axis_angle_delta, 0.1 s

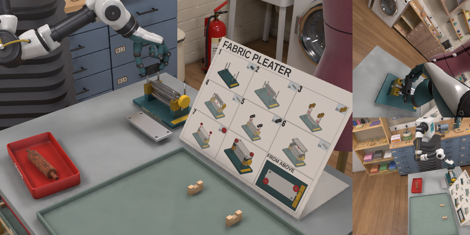R 444 -329 124, 11 -15 -98, 91 41 4, 46, tips 15 16 125, 24 82 126, 6 73 124, -10 43 56, -22 42 51. Base. Camera 434 -1702 786, 5 85 -52, 100 -6 0

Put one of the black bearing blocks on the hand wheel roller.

position: 0.0 0.0 -0.2; gripper: 3.1; thumb: 0.2 1.1 -0.2; index: -0.2 -1.1 -0.1; middle: 0.0 0.0 0.0; ring: 0.0 0.0 0.0; little: 0.1 0.0 0.0
